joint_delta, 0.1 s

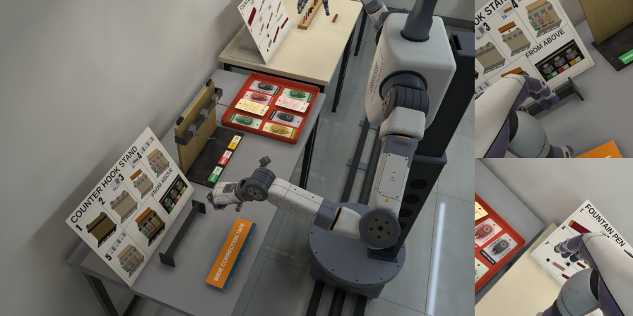R joints -17 57 62 121 75 -102 1, 348 -519 357, 0 0 -100, 100 0 0, 96, tips 15 -12 123, 21 106 124, 4 106 125, -13 107 122, -28 104 102. L joints 7 59 -10 103 60 -54 8, 534 388 141, 6 -10 -99, -98 17 -7, 61, tips 15 -9 124, 24 -85 126, 6 -85 125, -9 -40 66, -21 -39 59. Torso joints 738. Base. Camera 343 1162 1182, 14 -68 -72, -98 -19 0

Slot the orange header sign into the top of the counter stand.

R500501499500500500500500 L457524506423554541401499t500500500i500500500m500500500r499500500l500500500 B500500500
